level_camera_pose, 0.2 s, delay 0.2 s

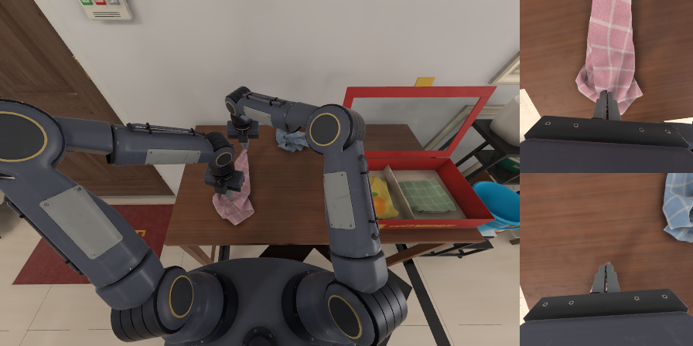R -59 570 543, 0 99 14, 100 0 1, 2. L -106 581 326, 0 100 0, 97 0 -25, 2. Base. Head 0 54. Camera 650, 0 81 58, 100 0 0
R485642386500599514600500501002 L474645332500600500597500475002 B500500500 E500500

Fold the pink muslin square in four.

R484629383500599514600500501002 L476631329500600499599500489000
